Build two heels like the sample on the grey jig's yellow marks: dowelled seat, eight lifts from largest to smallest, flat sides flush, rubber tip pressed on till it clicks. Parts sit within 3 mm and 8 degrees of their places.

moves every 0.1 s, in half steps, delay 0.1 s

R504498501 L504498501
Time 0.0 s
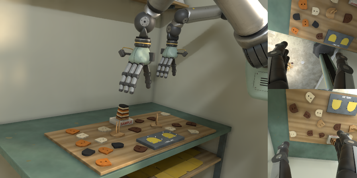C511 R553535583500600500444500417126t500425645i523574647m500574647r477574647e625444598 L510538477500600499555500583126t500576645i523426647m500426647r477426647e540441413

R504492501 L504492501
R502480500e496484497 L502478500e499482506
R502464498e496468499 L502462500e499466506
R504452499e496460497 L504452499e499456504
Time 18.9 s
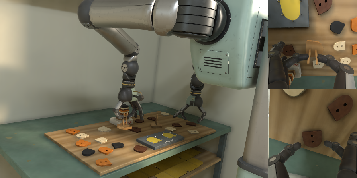C511 R596599594500600500406500533058t500461636i523600631m500537638r477600631e655483583 L503584520500600500417500444019t500521628i523421644m500484630r477421644e467478465

L574498471502592500500t500495498m500510495e519480528
L576498471502594500500e524484533
L574500471500592500500e526486535
L568504472500586500500m500509496e528488536
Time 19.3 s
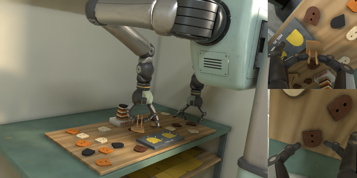C511 R596599594500600500406500533058t500461636i523600631m500537638r477600631e655484583 L519584515500600500401500511019t500521629i523422645m500484630r477422645e471475471

L564510475500578498500
L553514479500564498500
L540516483500548500500
L527514487500534500500
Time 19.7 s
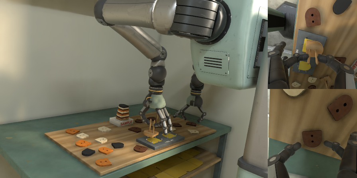C511 R596599594500600500406500533058t500461636i523600631m500537638r477600631e655483583 L532587510500600500421500561019t500521629i523422645m500484631r477422645e477474479

L518508491500520500500
L507502495502508500500
hold
L498498498500500500500
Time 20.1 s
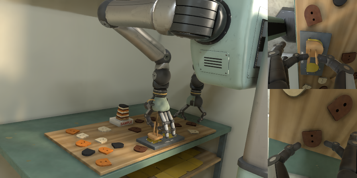C511 R596599594500600500406500533058t500461636i523600631m500537638r477600631e655483583 L535588509500600500430500571019t500521629i523422645m500484631r477422645e480475482

hold
hold
R499502496 L500500500498502500500
R497508493 L498502502496506497500
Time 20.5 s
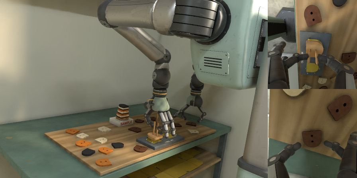C511 R596599594500600500406500533058t500461636i523600631m500537638r477600631e655483583 L535588509500600499430500571019t500521629i523422645m500484631r477422645e480475482

R496508491 L498504502
R497506493 L498506500
R499512496 L498508498
R501518496t500502498i500502498m500499498r500502498 L501508496
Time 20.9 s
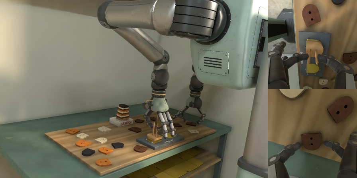C511 R595601593500600500406500533058t500461636i523600631m500537638r477600631e653484583 L534590510501600498432502573019t500521629i523422645m500484631r477422645e480476482

R500512498t500505493m500495493 L501510496
R500504498 L500512498t500496499m500507497
Rt500501498i500503497m500495495r500503497 Lt500499499m500503499
R501500496t500499503m500497500 Lt500501500m500499500
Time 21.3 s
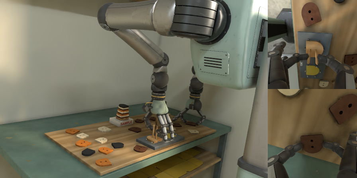C511 R595604593500600500406500533050t500466631i523599632m500533632r477599632e652485584 L535592510501600498432502573019t500521629i523422645m500484631r477422645e480478482

Rt500500504i500501499m500495501r500501499
Rt500502503m500495499 Lt500501500
Rt500504500i500499500m500495498r500499500 Lt500501500m500499500
Rt500504498 Lt500503500m500497500
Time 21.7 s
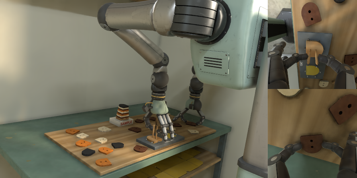C511 R595604593500600500406500533049t500465633i523598633m500531632r477598633e652485584 L534592510501600498432502573023t500523629i523422645m500482631r477422645e480478482

Lt500507500i500492496m500492499r500492496
R500500498i500503498r500503498 Li500486493r500486493
Lt500503500i500486492m500495500r500486492
Li500487491r500487491
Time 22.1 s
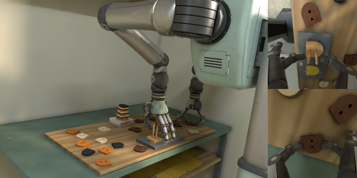C511 R595604593500600500406500533048t500465632i523595636m500532631r477595636e652485584 L534592510501600498432502573035t500528628i523413640m500475630r477413640e480478482

Li500488491r500488491
hold
Lt500499501i500494496r500494496
L501496496t500501501i500497498m500498500r500497498
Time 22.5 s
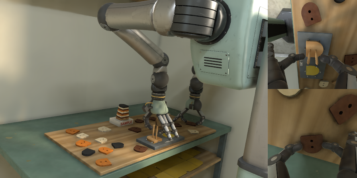C511 R595604593500600500406500533048t500466632i523597634m500531631r477597634e652485584 L534592510501600498432502573036t500528628i523400631m500474631r477400631e480478482

L501486496t500505500m500495500
R500498498 L500476498t500508503m500492503
R500494498 L498458500t500509506m500491506
R500490498 L492440501e498452491
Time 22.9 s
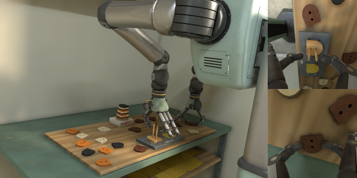C511 R595603593500600500406500533048t500466632i523597634m500531631r477597634e652485584 L534588510501600498432502573046t500533630i523398630m500469632r477398630e480476482

R501482496t500504498i500501499m500494498r500501499 L474434509
R499472496i500500499r500500499 L452440520i500499499r500499499
R495456493500498500500t500505498i500499500m500493497r500499500 L425464531500496500500
R488438486500494500500t500506498m500491497 L403488543502494502500
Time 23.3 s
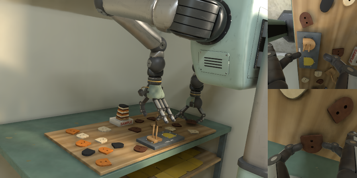C511 R595599593500600500406500533048t500466631i523595636m500531631r477595636e654484583 L527575514501600498431502573056t500538636i523398630m500463637r477398630e477465477

R477424469500488500500i500501499r500501499 L385512550502494502500
R463420448500482500500t500507498m500490497 L372530556502494500500e483518483
R448438427500474500500t500508497i500502498m500489496r500502498 L374552552502494500500e494528499
R433460408500466498500 L381568551504494503500
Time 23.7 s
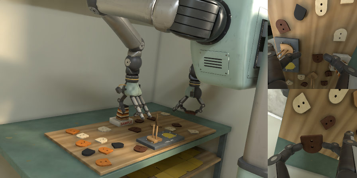C511 R589583585499600500403499522048t500466631i523591639m500531631r477591639e656480583 L501580525501600498428502569056t500538635i523399630m500463637r477399630e472466471

R425480397498462498500t500509497i500502498m500487496r500502498e401490529 L399572542
R425494391498460500500e382490523 L417568533502496502500
R423498390500458502500t500510497i500503498m500485495r500503498 L443556524e512562514
R423498388500458500500 L465546514e509558506
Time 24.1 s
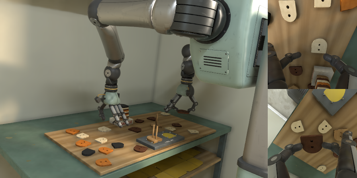C511 R572580563500600500400500492048t500466631i523588641m500531631r477588641e636477588 L480595534501600499425501567056t500538635i523399630m500464637r477399630e473476474

R423496390498460500500t500511496i500502498m500483494r500502498 L483528505e507536505
R421498388498458502500 L496516501
R423500388500458500500t500512496i500500499r500500499
R424498393500460500500e360506454 L502500498502498500500
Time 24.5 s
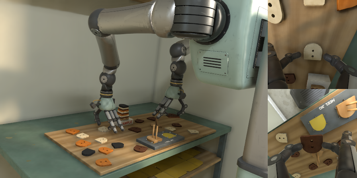C511 R555580539500600500408500461048t500466631i523587642m500531631r477587642e605478587 L477601536500600499425501567056t500538635i523399630m500464637r477399630e474484475

R427498397498462502500e376502445
R434498405498464502500e398506445
R447498423500470502500e416500448
R462498442500478502500e434482449
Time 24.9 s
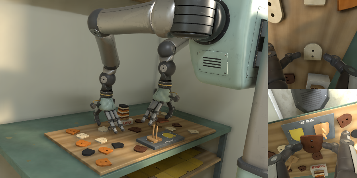C511 R540580517500600500422500437048t500466631i523585643m500531631r477585643e577479575 L477601536500600500425500566056t500538635i523399630m500464637r477399630e474484475

R474498463500486500500e457476468
R486498477500492500500
R494498489500496502500
hold
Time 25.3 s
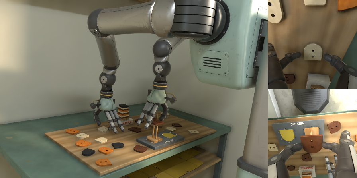C511 R534580510500600500429501430048t500466631i523584643m500531631r477584643e566476567 L477601536500600500425500566056t500538635i523399630m500464637r477399630e474484475

hold
hold
hold
R504500499
hold
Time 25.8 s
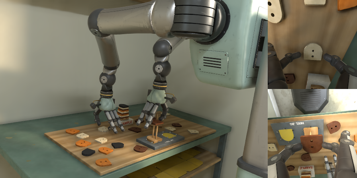C511 R534580510500600500429500430048t500466631i523584643m500531631r477584643e566476567 L477601536500600500425500566056t500538635i523399630m500464637r477399630e474484475

L502498500
hold
R502498500
hold
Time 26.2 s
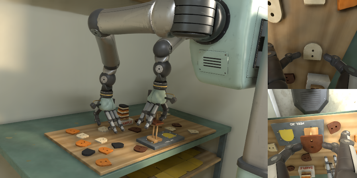C511 R534580510500600500429500430048t500466631i523584643m500531631r477584643e566476567 L477601536500600500425500566056t500538635i523399630m500464637r477399630e474484475

hold
R504500503502498498500
R504504503
R504508501502500498500 L502498498
R504510501
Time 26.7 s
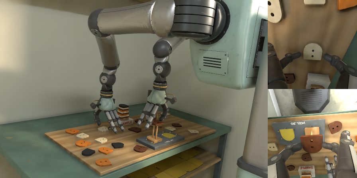C511 R535581511501600501429501429048t500466631i523584643m500531631r477584643e566476566 L477601536500600500425500566056t500538635i523399630m500464637r477399630e474484475

R502510500
R500510498
R502510498
R502514498
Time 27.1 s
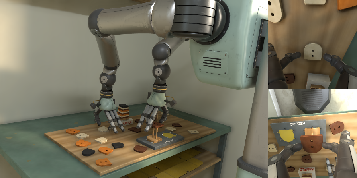C511 R535583511501600502429502429048t500466631i523584643m500531631r477584643e565478566 L477601536500600500425500566056t500538635i523399630m500464637r477399630e474484475

R502522498
R502528498
R502534500
R502536498 L502500498
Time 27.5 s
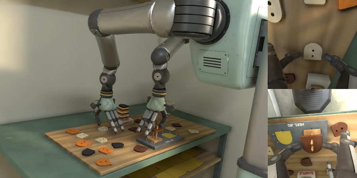C511 R535589511501600502429502429048t500466631i523584643m500531631r477584643e565482565 L477601536500600500425500566056t500538635i523399630m500464637r477399630e474484475

R502538498 L504504499
R502532498 L504510501
R502522500 L502516500
R502510498t500506498i500502499m500491498r500502499 L502516498t500496494m500504495
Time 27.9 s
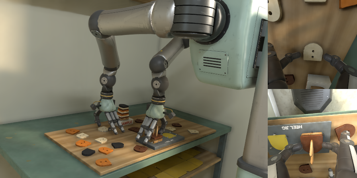C511 R535597511501600502429502429048t500466631i523584643m500531631r477584643e565488565 L477603536500600500425500566056t500538635i523399630m500464637r477399630e475485476

Rt500500499i500501500m500499500r500501500 L500510498t500494494m500505494
R500494498t500499501m500500501 L503504496t500499499m500505495
R500488500m500501502 Lt500500502m500502500
R502482500t500499502i500499500m500502503r500499500e498484500 Lt500498502i500501500m500505501r500501500
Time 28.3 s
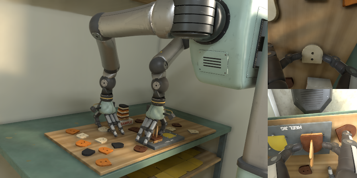C511 R535597511501600502429502429048t500465632i523585643m500531632r477585643e565489564 L477605536500600500425500566050t500535631i523399630m500467631r477399630e475487476

R502480498t500496505i500508495m500505505r500508495 Lt500497501i500502501m500505500r500502501
R502468498t500502499i500518486m500497497r500518486 Lt500496499i500502502r500502502
R500446500t500506495 Lm500505498
R500432500m500496495 L500496498t500496498
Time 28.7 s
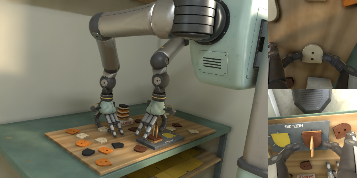C511 R535591511501600502429502429050t500464634i523595636m500532634r477595636e565485565 L477605536500600500425500566049t500535633i523403634m500468633r477403634e475487476

R500424498m500497498 L500492498i500499499r500499499
R503432505500496500500t500501499m500496500e512448510 L500486498
R503452515500492500500t500499499m500496500 L502480498
R506474534500486500500t500501500 L504466499502504500500t500496498i500500499m500505498r500502501
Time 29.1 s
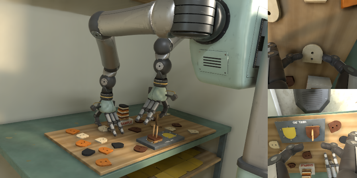C511 R535576512500600502431501428040t500469629i523598633m500528631r477598633e567474567 L477603536500600500425501566047t500534632i523404635m500469632r477402633e475486476

R510490557500476498500t500503500m500499500 L511448496500508500500i500499499m500506498r500503502
R513498582500466500500t500505500i500504497m500496499r500504497 L526428489500520500500t500495498i500499499m500507497r500505503
R516500603498458500500t500502500i500505496m500499500r500505496 L547418478500536500500i500499499m500509497r500506504
R518502613498452500500t500502500m500497499 L571424468500556500500t500494499r500506504
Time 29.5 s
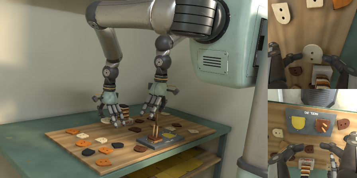C511 R537574527500600501448501415035t500472629i523599632m500525630r477599632e576469574 L481590534500600500433500574047t500534631i523407637m500469632r477406636e472478473

R519504619500448500500m500501500e579482537 L595440459500574500500t500493498i500499499m500510496r500505503
R519514619500448502500e574490530 L611462447500588500500m500511496r500504503
R516528611500452502500m500502501e557504523 L620484443500596500500t500493498i500498499m500512495r500504503e527460521
R515538596500458500500 L622496443500598500500
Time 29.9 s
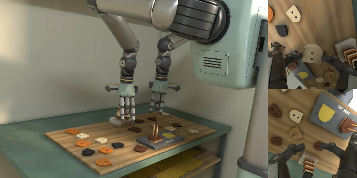C511 R541576552500600500483500401034t500473629i523601630m500525630r477601630e594467582 L502580525500600501486499599047t500533631i523410639m500469632r477412640e472465471

R512540577500466500500 L616498444498594500500t500492498i500499499m500514495r500504502
R509532552502476500500 L601500449498582500500
R504520531502484500500 L585502457500570500500t500490497i500502501m500516494r500503501
R501510514 L565504465500554498500i500504503m500517493r500504502
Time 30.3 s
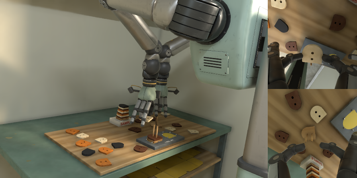C511 R543584568500600500506500400035t500473629i523601630m500525631r477601630e600470585 L525580514499600500551501586046t500533631i523409638m500469632r477416642e480459478

R501502504 L545506476500536498500i500506503r500504502
L527506485500522498500
L512504492i500502501r500503501
L503502496i500505502
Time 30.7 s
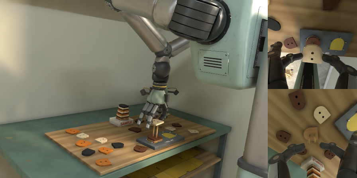C511 R543585570500600500508500400035t500473629i523601630m500525631r477601630e601470585 L534581510500600500571500570046t500533631i523415642m500469632r477420644e485459483

L500500498500500500500
R499498496500498500500
Li500504502
hold
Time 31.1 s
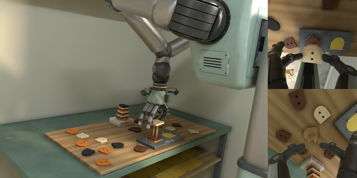C511 R543585569500600500508500400035t500473629i523601630m500526631r477601630e601470585 L534581510500600500571500570046t500533631i523420644m500469632r477422645e485460484

R500498498
hold
R498498498 L498500498
hold
R499498496
L501498496
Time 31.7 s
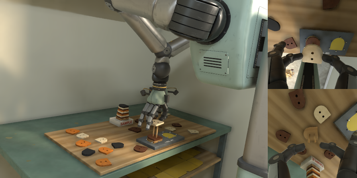C511 R543585569500600500508500400035t500473629i523601630m500526631r477601630e600470585 L534582510500600500571500570046t500533631i523422645m500469632r477422645e485460484

hold
L500498498500500502500
R500502498 L500500500497502506500
R502508498e504518503 L502502500492502509500
R502520498e504532503 L502504500494502509500e529498522
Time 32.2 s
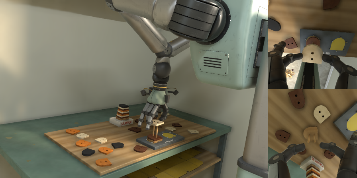C511 R542586569500600500508500400035t500473629i523601630m500526631r477601630e600470585 L534582510498600499572502570046t500533631i523422645m500469632r477422645e487460485

R502530498 L502506500497502506500
R500530498 L500508500
R501524496t500502500m500498500 L497510495
R499516496t500505500m500495500 L499510496
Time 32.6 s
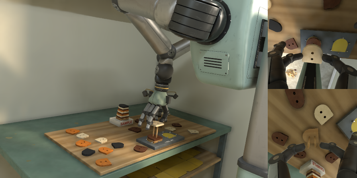C511 R543591570500600500508500400035t500473629i523601630m500526631r477601630e600476585 L534583511494600495572508569046t500533631i523422645m500469632r477422645e491460488

R498510498m500495500 L501512496
Rm500495500 L501522496
Rt500503500m500495500 L500532498
Rm500496500 L500540500e497544506
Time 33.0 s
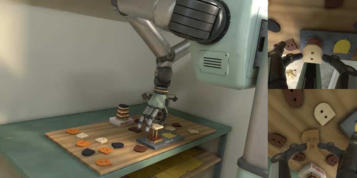C511 R543594569500600500508500400026t500477629i523602630m500521631r477601630e600478585 L534587511494600495572508569046t500533631i523422645m500469632r477422645e491463489

Rt500503500m500497500 L500544498e493560503
Rt500501498i500500499m500495497r500500499 L499536496e496548501
Rt500505497i500497502m500489494r500497502 L501524496t500492497m500513495e500524502
Rt500508495i500494505m500484491r500494505 Lt500497499m500505499e504510503
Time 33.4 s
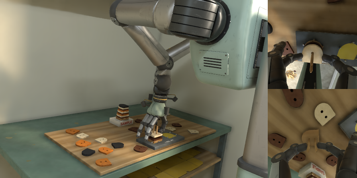C511 R543594569500600500508500400022t500479629i523601630m500518631r477601630e600478585 L534596511494600495572508569046t500533631i523422645m500469632r477422645e490473490

Ri500494505m500486493r500494505 L500498498t500500501m500500501
R501494496t500510496i500495503m500485493r500495503 L500492498t500501501m500499502
R501488496i500496503r500496503 L498488498t500501502m500499502
R500484498 L498484498t500501502m500499502
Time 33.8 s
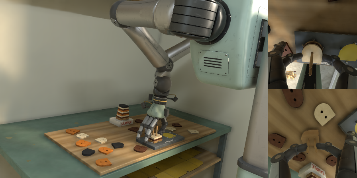C511 R543594569500600500508500400019t500479628i523592638m500516630r477592638e600478585 L534596511494600495572508569048t500534631i523422645m500468633r477422645e490473490

R500480498i500495503r500495503 L501476496500498500500t500502503i500488494m500497503r500489494
R500468498t500508496i500498501m500486493r500498501 L501456496i500484491r500483491
R500460498t500506497i500499501m500489494r500499501 L496440497500494500500t500502501i500484491
R501470494500498500500t500503499i500497502m500493497r500497502 L487434494502482502500i500488491m500499500r500488492
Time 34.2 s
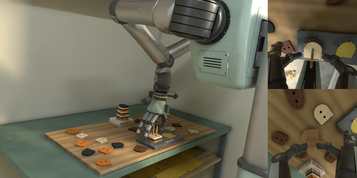C511 R543589569500600500508500400019t500479628i523587641m500516630r477587641e601475586 L534591511494600495572507569053t500536634i523413641m500465636r477413640e489469489

R500486488500496500500t500502499i500497502m500495498r500497502 L476440489502468502500i500490492m500499500r500491493
R504494480500492500500i500500499r500500499 L460462487502448500500t500501500i500493494r500493494
R507496475500488500500 L450484485504432501500t500501500
R508498469500484500500i500501499r500501499 L441494479504422501500i500498498
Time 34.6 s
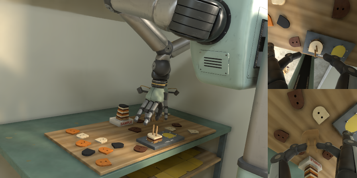C511 R543586567500600500512500401020t500479629i523585642m500517631r477585642e602473586 L529579509494600496552507585055t500537635i523400631m500464636r477399631e483461482

R511498461500482500500i500496502r500496502 L435498480504414501500r500497497
R514498458500480500500 L433500478504410503500e453508445
R514498458500480500500 L435500478504410503500
R514498458500480500500t500504499i500496502r500496502 L435498480506408501500r500497497
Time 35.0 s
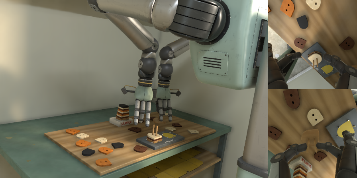C511 R545585560500600500525500403020t500478629i523584642m500517631r477584642e602473586 L515578505496600496491503600056t500538635i523398629m500464636r477401632e472463470

R512498457500480500500e483492495 L433498479504408501500
R512498455500480500500e483492495 L433498479504410501500
R512498457500478500500e485502495 L433500479504410501500r500497498
R514498458500478500500e485504495 L433500478502410500500
